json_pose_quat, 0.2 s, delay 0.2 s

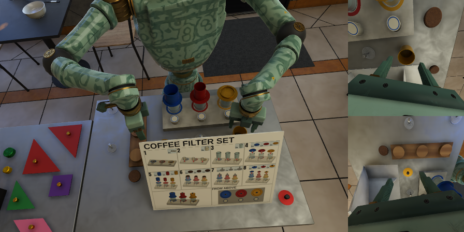R 487 -262 201, 0 0 -100, -100 -1 0, 72. L 540 100 103, 0 0 -100, 49 87 0, 69. Base. Camera 867 -176 838, -52 5 -85, 24 97 -9
{"right": {"position": [0.487, -0.262, 0.201], "rotation": [0.000, 0.710, -0.704, -0.001], "gripper": 0.072}, "left": {"position": [0.540, 0.100, 0.103], "rotation": [0.001, -0.252, -0.968, 0.001], "gripper": 0.069}, "base": [0.000, 0.000, 0.000]}

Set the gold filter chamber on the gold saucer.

{"right": {"rotation": [-0.001, 0.711, -0.703, -0.002]}, "left": {"position": [0.539, 0.101, 0.068]}}
